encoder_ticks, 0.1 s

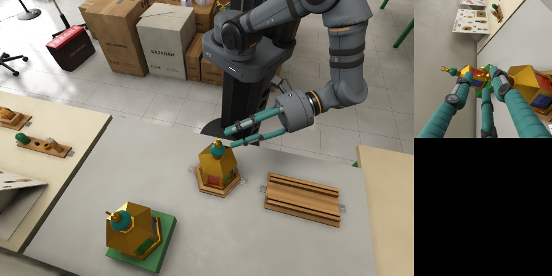R joints -53 -34 41 112 -88 102 -37, 410 331 240, 80 -49 -33, -58 -76 -30, 37. Torso joints 777. Base. Camera 681 537 718, -37 -42 -83, -73 69 -2
1442,1665,2511,3324,1046,3211,1624,37,777,0,0,2048

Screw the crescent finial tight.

1469,1651,2411,3365,1103,3124,1566,37,777,0,0,2048
